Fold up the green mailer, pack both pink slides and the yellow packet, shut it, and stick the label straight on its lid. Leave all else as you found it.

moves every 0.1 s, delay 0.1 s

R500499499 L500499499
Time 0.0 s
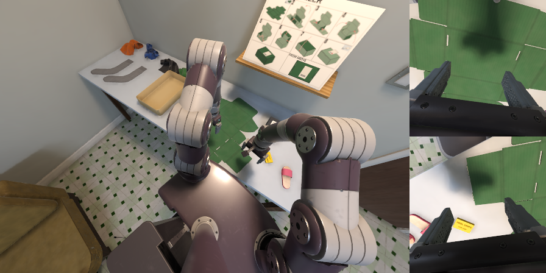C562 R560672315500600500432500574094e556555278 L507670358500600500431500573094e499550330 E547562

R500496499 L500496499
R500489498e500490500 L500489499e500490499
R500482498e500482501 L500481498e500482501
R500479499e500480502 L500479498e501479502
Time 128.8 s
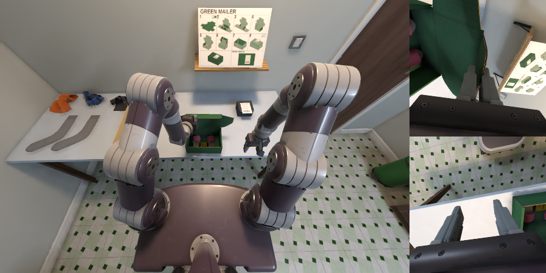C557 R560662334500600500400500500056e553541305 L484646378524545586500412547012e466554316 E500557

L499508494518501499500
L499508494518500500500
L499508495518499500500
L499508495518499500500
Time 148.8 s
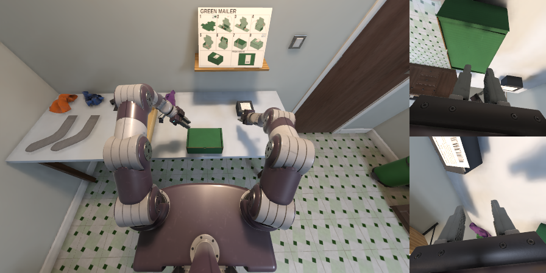C557 R562681413475562574493576435049e563594324 L474664378558582500499500600026e444569328 E500557

R532504505514508490500
R531503505513508491492
R525503504511506493500
R518501503509504494500
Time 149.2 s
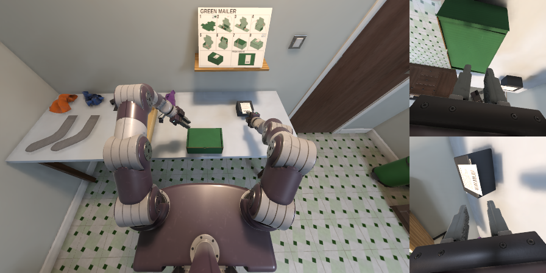C557 R576684416492549587498587451036e565605319 L474664379558582500499500600026e444569329 E500557

R509500502505503497500
hold
hold
hold
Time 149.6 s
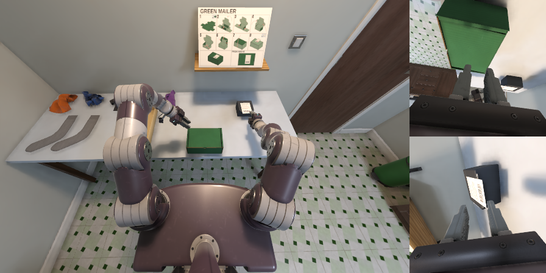C557 R582684417498543590500591457036e565611318 L474664378558582500499500600026e444569328 E500557

R499498499
hold
R499503502
R499512507
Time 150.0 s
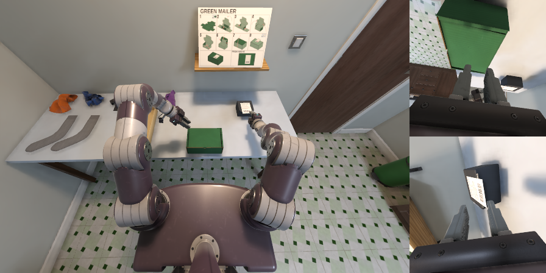C557 R581684417498542591500591458036e565611318 L474664379558582500499500600026e444569329 E500557

R499518516
R499522527e501532520 Le500501502
R499519529e501531521 Le500501503
R499510522
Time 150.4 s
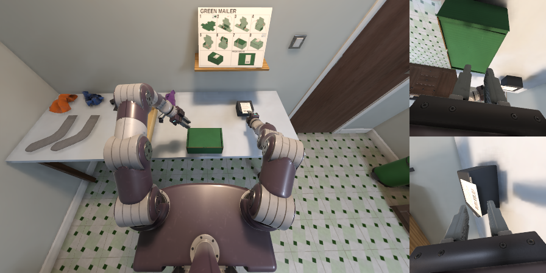C557 R581693426497542591500591458036e566620323 L474664379558582500499500600026e444569329 E500557

R499502515
R500499509
R500499505
hold
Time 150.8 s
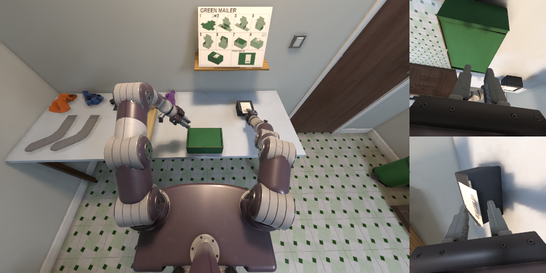C557 R581694433498542591500591458036e566626327 L474663378558582501499500600026e444568329 E500557

hold
hold
hold
R500498499500500500464
hold
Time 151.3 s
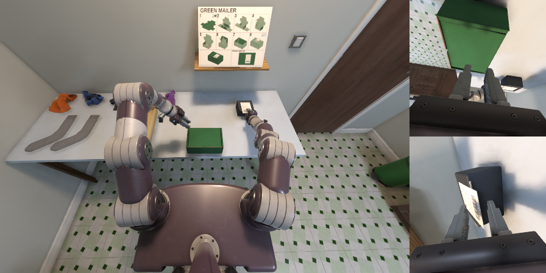C557 R581694433498542591500591458036e566627328 L474663378558582500499500600026e444568329 E500557

hold
hold
R499507497
hold
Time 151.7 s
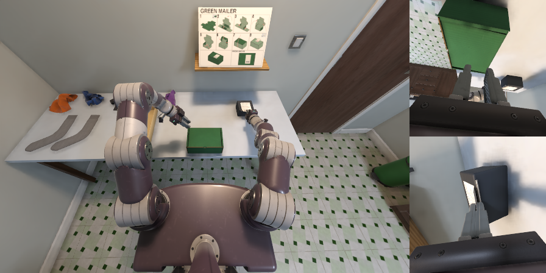C557 R582692435498540592501592460000e566627329 L475663379558582501499500600026e444568330 E500557

R499507495
R499503492
R499498486 L500499499
R499491480
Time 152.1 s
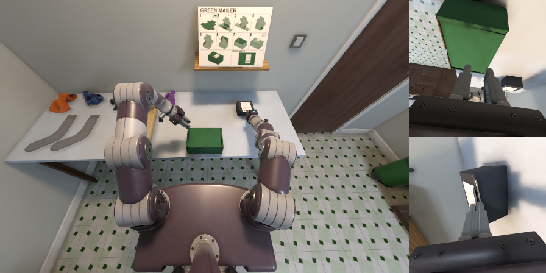C557 R581692432498541591500591459000e566626327 L474663378558582500499500600026e444568328 E500557

R500481478500500500500
R500474478503499500500
R499471478504499500500
R499470479505500500500
